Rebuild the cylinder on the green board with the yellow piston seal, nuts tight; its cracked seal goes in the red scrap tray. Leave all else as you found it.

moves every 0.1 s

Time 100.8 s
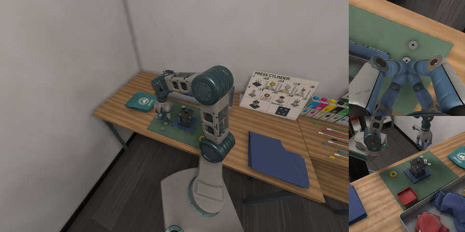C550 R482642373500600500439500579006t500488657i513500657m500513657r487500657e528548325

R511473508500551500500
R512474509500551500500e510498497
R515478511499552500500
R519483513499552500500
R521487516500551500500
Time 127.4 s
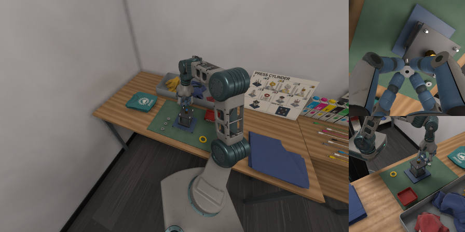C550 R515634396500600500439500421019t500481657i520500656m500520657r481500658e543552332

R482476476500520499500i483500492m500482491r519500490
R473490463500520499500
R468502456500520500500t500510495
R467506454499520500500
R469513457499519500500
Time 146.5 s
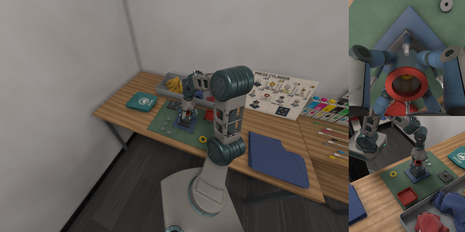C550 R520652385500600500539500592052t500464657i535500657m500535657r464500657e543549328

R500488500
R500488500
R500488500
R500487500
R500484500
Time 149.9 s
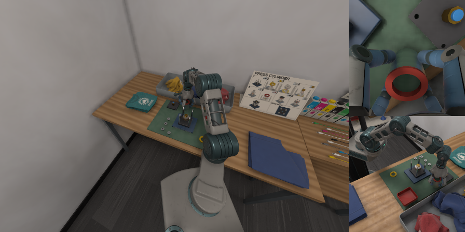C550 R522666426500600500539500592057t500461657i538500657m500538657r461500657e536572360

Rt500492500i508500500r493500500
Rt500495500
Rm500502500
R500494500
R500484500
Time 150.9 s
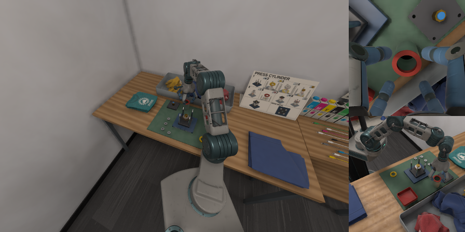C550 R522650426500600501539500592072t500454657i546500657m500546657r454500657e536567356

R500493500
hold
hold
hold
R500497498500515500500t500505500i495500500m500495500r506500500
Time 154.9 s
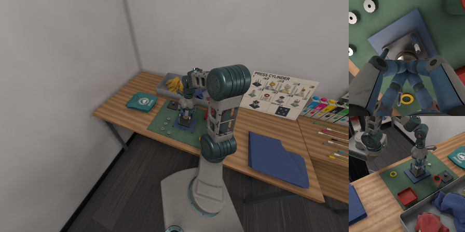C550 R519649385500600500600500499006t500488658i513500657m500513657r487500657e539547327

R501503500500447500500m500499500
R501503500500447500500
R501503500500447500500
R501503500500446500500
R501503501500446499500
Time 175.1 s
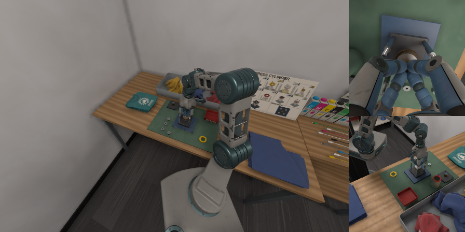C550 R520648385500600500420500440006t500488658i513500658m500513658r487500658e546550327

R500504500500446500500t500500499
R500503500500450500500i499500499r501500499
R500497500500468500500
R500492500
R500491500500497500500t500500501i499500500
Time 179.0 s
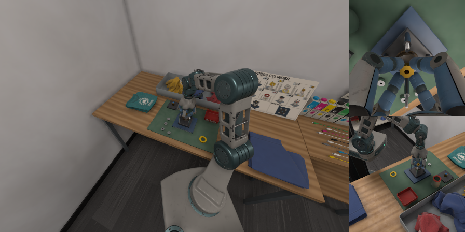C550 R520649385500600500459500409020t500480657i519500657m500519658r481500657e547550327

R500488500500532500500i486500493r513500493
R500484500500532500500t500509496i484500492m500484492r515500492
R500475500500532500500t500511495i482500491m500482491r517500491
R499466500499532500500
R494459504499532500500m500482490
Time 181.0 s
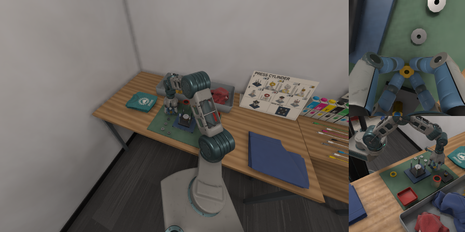C550 R492670408500600500428500569019t500481657i519500657m500519657r481500657e520567353

R501507500500500500500t500509496i484500493m501485493r515500493
R500506500t500507497i487500494m501488494r512500494
R500504500m501488494
Rm501487494
Rm501487494
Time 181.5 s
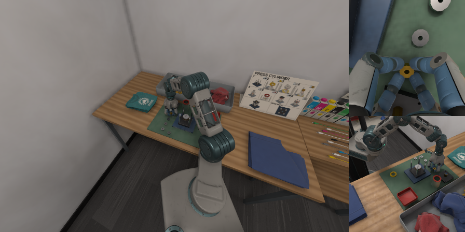C550 R492672408500600500428500569020t500480657i519500658m500519657r481500657e520568353

hold
hold
Rt500504498i493500497m500493497r506500497
Rt500499500i499500500m500499500r501500500
Rt500498500i502500500m500502500r498500500
Rt500496500i504500500m500504500r496500500
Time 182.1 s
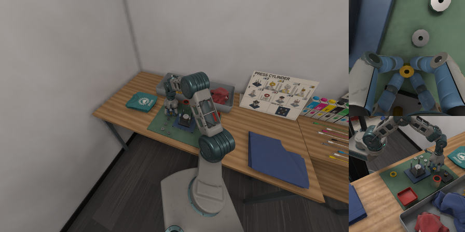C550 R492672408500600500428500569024t500478657i521500658m500521658r479500658e520568353

Rt500496499i504500499m500504499r496500499
Rt500497500
Ri503500500m500503500r498500500
Ri502500500
Rt500499500
Rr499500500
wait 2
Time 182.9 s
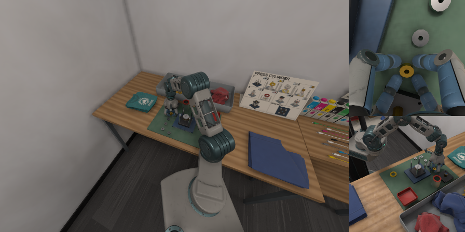C550 R492672408500600500428500569032t500474657i526500658m500525658r475500657e520568353

R500495500t500494500i506500500m500507500r493500500
R500490500t500492501i509500500m500509500r491500501e504498496
R500483500
R500475500t500496500
R501464499r498500500
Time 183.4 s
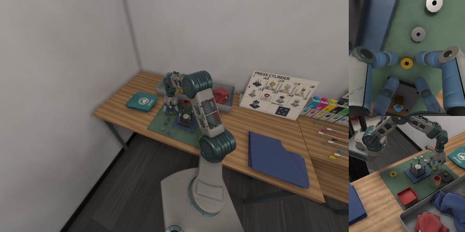C550 R492663407500600500428500569049t500466658i534500658m500534658r466500658e521565351

R503455497500498500500
R507449494500495500500
R510448492500492500500
R514450489499491500500
R518453485499490499500
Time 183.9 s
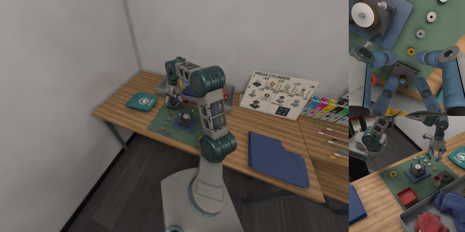C550 R497636403500600501420499560050t500465657i535500658m500534658r466500658e528555341

R527467478499490499500
R536482471499490500500
R539493468499490500500
R537498470500490500500
R530500475499490500500
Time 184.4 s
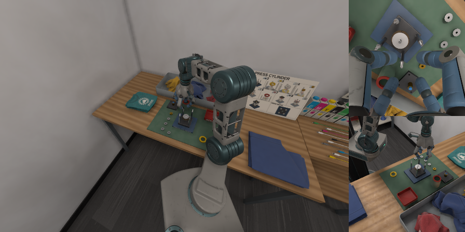C550 R515629389499600501411499545050t500465657i535500658m500534658r466500658e542547325

R522500482499491499500
R512500491499495499500
hold
R500500500
hold
hold
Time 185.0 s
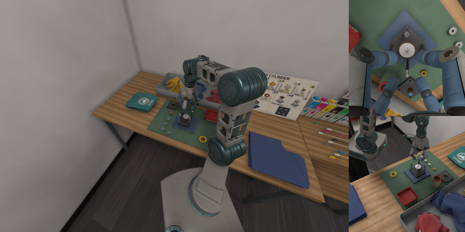C550 R520629385500600500408500539050t500465657i535500658m500534658r466500658e546546320

R500512500
R499525500
R499536500
R500541500e499507513
R501538499
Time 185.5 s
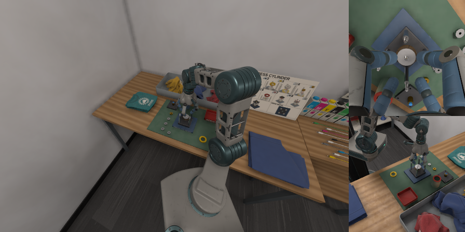C550 R519643385500600500408501539050t500465657i535500658m500534658r466500658e545548325

R501530499
R499520500
R499513500
R500508500
R500506500
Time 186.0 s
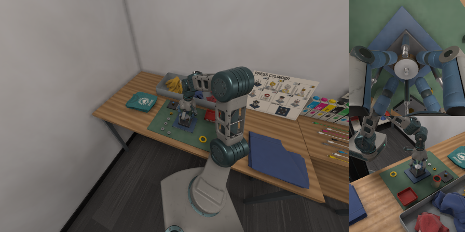C550 R519654385500600500408500539050t500465657i535500658m500534658r466500658e544550329

R500504500
hold
hold
hold
Rt500505500i495500500m500495500r505500500
hold
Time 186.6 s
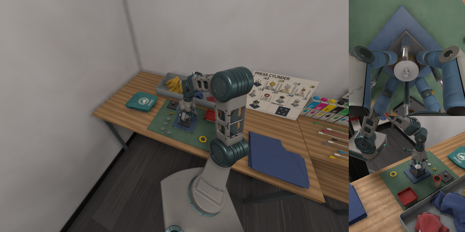C550 R519655385500600500408500539048t500466657i534500658m500534658r466500658e544550329

Ri495500500m500495500r505500500
Rt500505500i495500500m500495500r506500500
Rt500500501i495500500m500499500r501500500
Rt500502500i497500499m500496499r504500499
Rt500505497i491500496m500490496r510500496
Rt500507497i489500495m500488495r513500495
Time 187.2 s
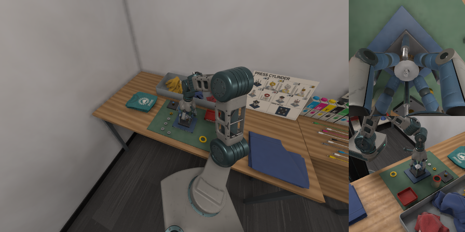C550 R519655385500600500408500539039t500471658i529500658m500529658r470500658e544550329

R500498500500501500500t500507497
R500494500500503500500
R500490500500505500500
R500489500500506500500
R500489500500506500500
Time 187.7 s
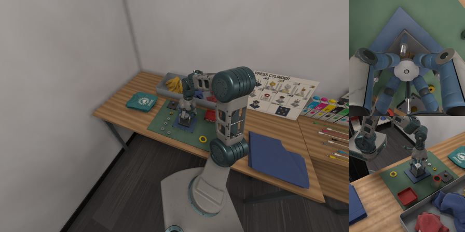C550 R519651385500600500411500545038t500471657i528500657m500528657r471500658e544549328

R500487500500506500500
R500480500500506500500
R500470500500506500500
R499460502500506500500
R496452504500506500500t500507497i489500495m500488495r513500494
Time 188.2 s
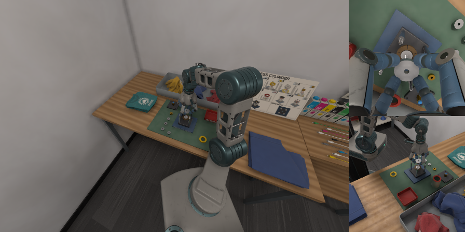C550 R519638385500600501416500555038t500471657i528500657m500528657r471500658e546547323

R485461512499506500500t500508497i487500495m500487495r515500494
R470481524499506500500t500509496i486500494m500485494r516500493
R459500534500506500500
R456510536500506500500
R462521530500506500500
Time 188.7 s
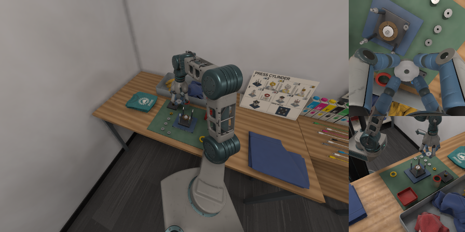C550 R504629398500600499423500564038t500472656i528500657m500528657r472500657e534551334

R471536524501506500500
R479546517501506500500
R485549512501506500500
R490544509501505500500
R493535506501505501500
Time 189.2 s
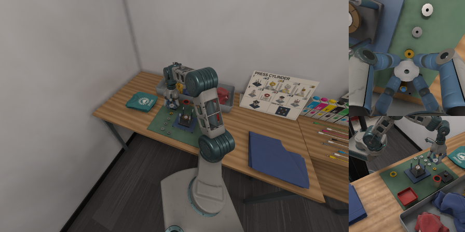C550 R494649406501600499430501571038t500472656i528500657m500528657r472500657e523560347

R496522503
R499510501
hold
R500500500
hold
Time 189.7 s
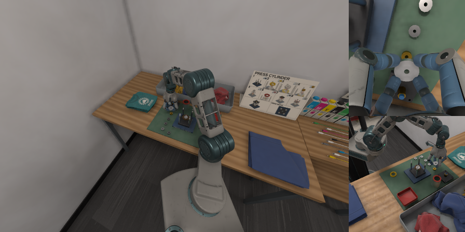C550 R492657407500600500432500574038t500472656i528500657m500528657r472500657e522562349

R500502500
R500511500
R500521499500501500500e500509506
R500524500
R500522500
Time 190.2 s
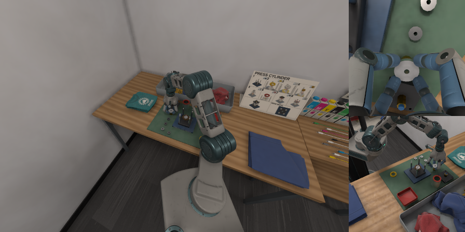C550 R492665407500600500433500574038t500472656i528500657m500528657r472500657e522565351

R500516500
R500510500
R500506500
R500505500
R500503500
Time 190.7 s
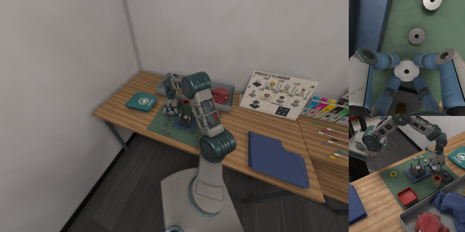C550 R492670407500600500433500574038t500472656i528500657m500528657r472500657e521567352

hold
hold
Rt500504499i493500497m500492497r508500497
Rt500500501i499500500m500499500r500500501
Rt500498500i502500500m500502500r498500500
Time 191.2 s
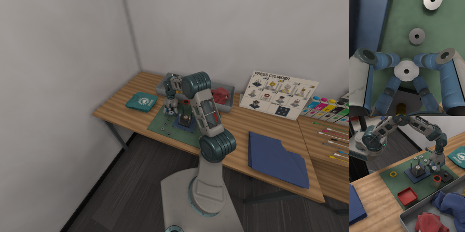C550 R492670407500600500433500574040t500470657i529500657m500529658r470500658e521567353

Rt500496500i504500500m500504500r496500500
Rt500494499i507500499m500507499r494500499
Rt500494500i506500500r494500500
Rt500497500m500504500r496500500
Rt500499501
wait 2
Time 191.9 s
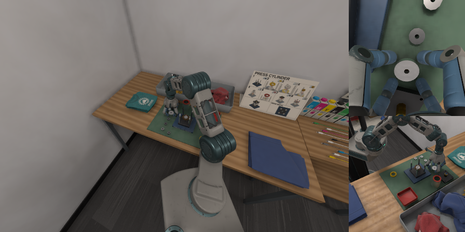C550 R492670407500600500433500574053t500464657i536500657m500536657r464500658e521567353

hold
R500496500t500498500i502500500m500502500r498500500
R500491500
R500484499
R500476499i501500500
R502465499500498500500
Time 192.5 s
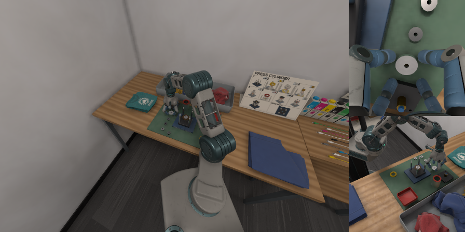C550 R492663407500600500433500574057t500462658i538500657m500538657r462500658e522565350

R504456497500496500500
R507451494500494499500
R511450491499491499500
R514452488499489500500
R519456485500489500500
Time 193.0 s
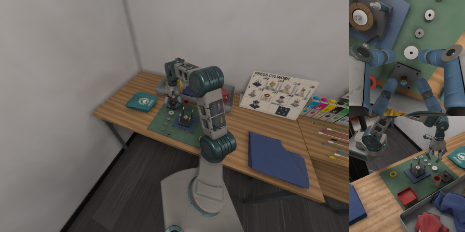C550 R496638404500600500424499565057t500462658i538500657m500538657r462500658e528555341

R527469478500489500500
R536484471499489499500
R539494469499489499500
R536498471499489500500
R528500476499489500500
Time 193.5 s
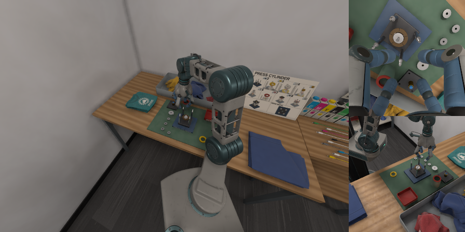C550 R514629390500600501412499548057t500462658i538500657m500538657r462500658e542547325

R521500483499490500500
R511500491499493499500
R504500497
hold
R500500500
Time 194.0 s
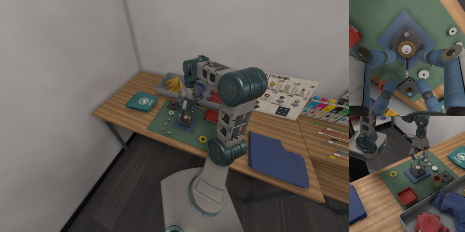C550 R520629385500600500408500538057t500462658i538500657m500538657r462500658e547546320

hold
R500507500
R500519500
R500532500
R500542500e499507514
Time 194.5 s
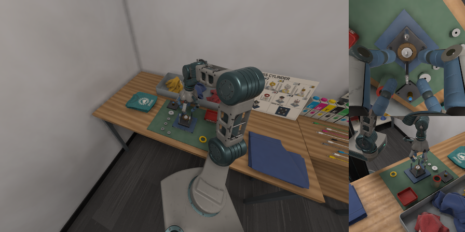C550 R520637385500600500408500538057t500462658i538500657m500538657r462500658e546547323

R500544500
R500539500
R499528500
R500518499
R501511499
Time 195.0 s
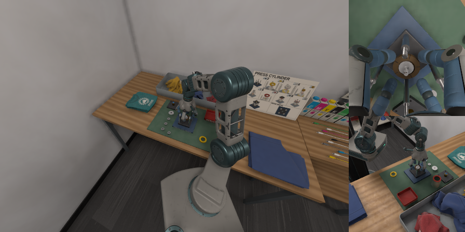C550 R520655385500600500408500538057t500462658i538500657m500538657r462500658e544550329

R500508500
R499506500
hold
hold
hold
Rt500505500i496500500m500495500r505500500
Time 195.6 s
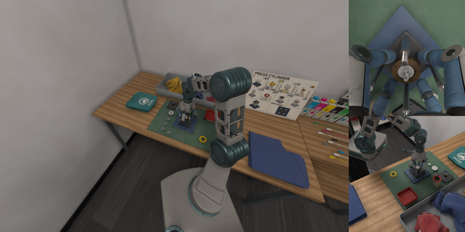C550 R519657385500600500408500538057t500462658i538500657m500538657r462500658e543551330

hold
Rt500505500i496500500r505500500
Rt500505500i496500500m500495500r505500500
Rt500501500i496500500m500495500r501500500
R500500500i496500500m500501500
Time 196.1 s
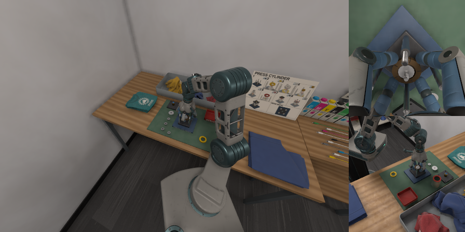C550 R519657385500600500408500538048t500467658i532500658m500534658r466500658e543551330

Rt500503499i498500500m500497499r504500499
Rt500508498i493500498m500491497r511500497
Rt500512496i487500495m500485495r517500494
Rt500512496i485500494m500483494r518500493
R500498500
R500494500t500511496
R500491500
R500491500
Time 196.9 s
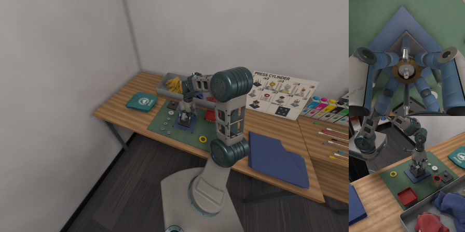C550 R519655385500600500408500538044t500469658i531500657m500532657r468500658e544550329

R500491500
R500490500
R500484500
R500476500
R500464500
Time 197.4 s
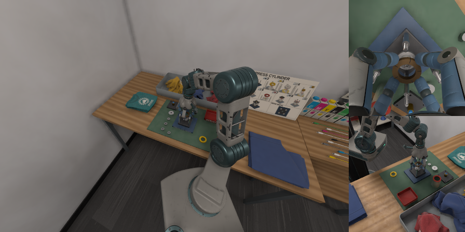C550 R519647385500600500408500538044t500469658i531500657m500532657r468500658e545549326

R500453500
R509453503
R525464507
R541480511
R551495514
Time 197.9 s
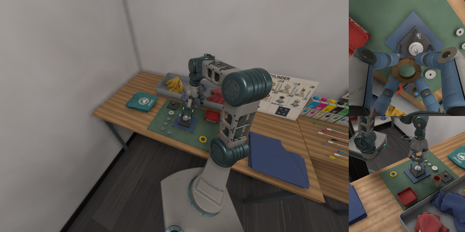C550 R529627388500600500408500538044t500469658i531500657m500532657r468500658e550546320

R554506515
R555510515
R553515514
R549524513
R545531512
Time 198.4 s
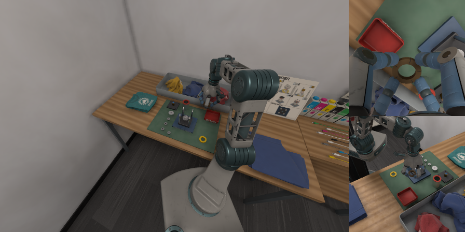C550 R557634395500600500408500538044t500469657i531500657m500532657r468500658e559549326

R542533511
R535529510
R527522508
R517514505e511508506
R507506502e507505501
